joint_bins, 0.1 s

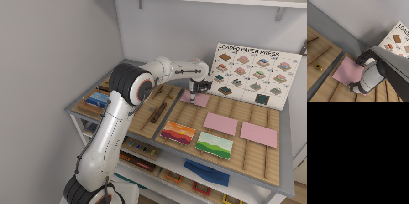R joints 33 34 82 9 33 -35, 710 -364 41, 1 0 -100, 94 -34 1, 84, tips 21 14 177, 34 117 177, 9 121 178, -14 57 94, -30 56 85. Torso joints 444. Base. Camera -159 -250 742, 75 12 -66, 11 -99 -5

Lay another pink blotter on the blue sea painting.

128 128 128 128 128 128 128 128 135 127 127 124 128 128 124 127 128 127 126 128 128 126 128 128 128 128
